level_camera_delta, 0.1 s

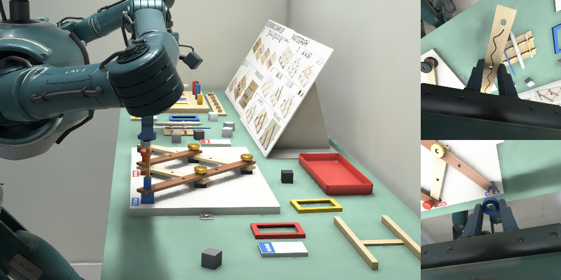R -109 303 1249, 0 100 0, 10 0 -99, 29. L -126 302 1809, 0 100 0, 56 0 83, 25. Base. Camera 442, 1 25 97, 100 -2 0

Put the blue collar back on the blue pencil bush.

R500502501500500500495 L500500500500500500494 B500500500
